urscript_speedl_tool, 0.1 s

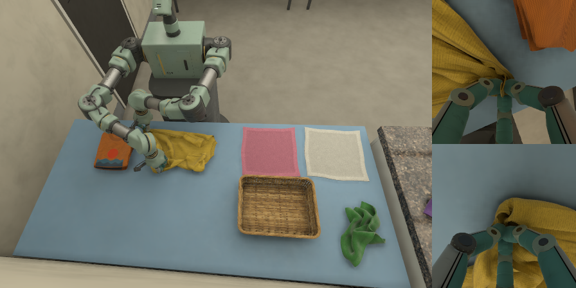R -338 1011 457, 0 100 0, -19 0 98, 0, tips 0 -5 148, 2 4 146, -8 6 148. L -447 1002 687, -20 98 1, -97 -20 -10, 1, tips 0 8 146, 7 -5 148, -8 -4 146. Base. Camera 1835, -6 87 49, 100 7 0

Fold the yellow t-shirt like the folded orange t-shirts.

speedl(in_tool([0.017, 0.011, -0.053, 0.00, 0.00, -0.29]), a=5) # right
rq_move(164) # right
set_thumb([0.000, 0.000, 0.000]) # right
set_index([0.000, 0.000, 0.000]) # right
set_middle([0.000, 0.000, 0.000]) # right
speedl(in_tool([0.000, 0.000, 0.000, 0.00, 0.00, 0.00]), a=5) # left
rq_move(174) # left
set_thumb([0.000, 0.000, 0.000]) # left
set_index([0.000, 0.000, 0.000]) # left
set_middle([0.000, 0.000, 0.000]) # left
set_base([0.000, 0.000, 0.00])
